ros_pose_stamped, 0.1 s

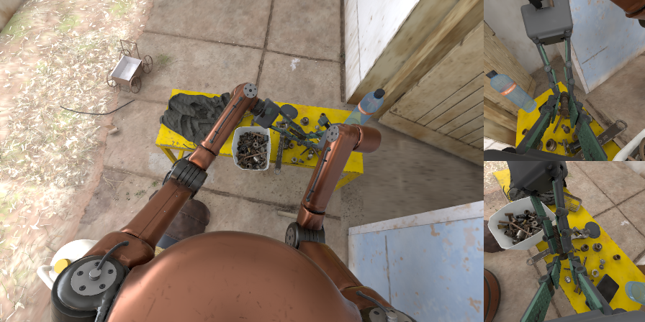R 687 -186 613, 37 37 -85, 90 -35 24, 20. L 702 -145 617, -23 -87 -43, -65 47 -60, 21. Camera 249 8 1421, 36 5 -93, 15 -99 0
right_pose: {position: {x: 0.6870, y: -0.1863, z: 0.6128}, orientation: {x: -0.778, y: -0.567, z: -0.268, w: 0.043}}
right_gripper: {position: 0.0198}
left_pose: {position: {x: 0.7020, y: -0.1450, z: 0.6170}, orientation: {x: 0.244, y: -0.810, z: 0.454, w: 0.277}}
left_gripper: {position: 0.0213}

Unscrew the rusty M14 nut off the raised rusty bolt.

right_pose: {position: {x: 0.6867, y: -0.1863, z: 0.6132}, orientation: {x: -0.778, y: -0.567, z: -0.268, w: 0.043}}
right_gripper: {position: 0.0003}
left_pose: {position: {x: 0.7022, y: -0.1452, z: 0.6168}, orientation: {x: 0.516, y: -0.672, z: 0.330, w: 0.417}}
left_gripper: {position: 0.0175}
